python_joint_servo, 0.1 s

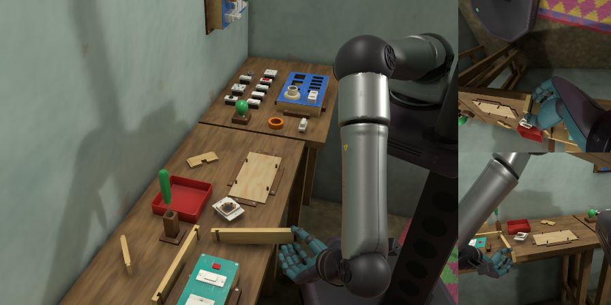R joints -87 75 29 68 -63 90 -23, 120 458 40, 92 -38 -10, -9 3 -99, 32, tips 15 22 124, 20 70 126, 4 70 125, -12 61 121, -28 66 109. Torso joints 703. Camera -138 954 682, 54 -60 -60, -75 -66 -2
arm.servo_j([-1.524, 1.302, 0.499, 1.187, -1.099, 1.568, -0.399])
arm.gripper.move(0.032)
arm.move_thumb(0.015, 0.022, 0.124)
arm.move_index(0.020, 0.070, 0.126)
arm.move_middle(0.004, 0.070, 0.125)
arm.move_ring(-0.012, 0.061, 0.121)
arm.move_little(-0.028, 0.066, 0.109)
torso.move(0.703)

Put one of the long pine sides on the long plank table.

arm.servo_j([-1.529, 1.330, 0.491, 1.172, -1.107, 1.549, -0.397])
arm.gripper.move(0.018)
arm.move_thumb(0.016, 0.040, 0.120)
arm.move_index(0.020, 0.054, 0.122)
arm.move_middle(0.004, 0.065, 0.124)
arm.move_ring(-0.012, 0.062, 0.121)
